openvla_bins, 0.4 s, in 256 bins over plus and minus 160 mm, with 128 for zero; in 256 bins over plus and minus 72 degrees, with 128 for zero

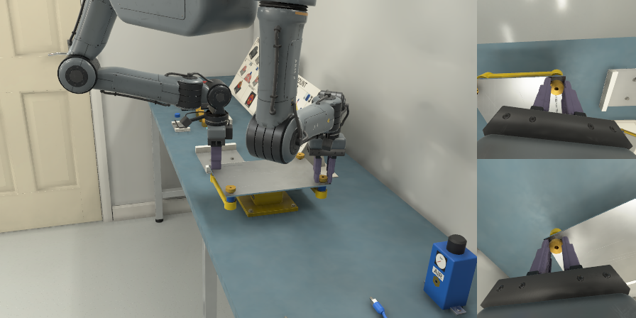R 233 50 1384, -2 91 40, -100 -1 -2, 24. L -65 11 1458, -2 92 40, -5 -40 91, 24. Base. Camera 708, 2 -92 -40

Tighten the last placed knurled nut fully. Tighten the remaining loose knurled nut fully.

128 128 128 126 202 161 1 128 128 128 126 199 159 1 128 128 128
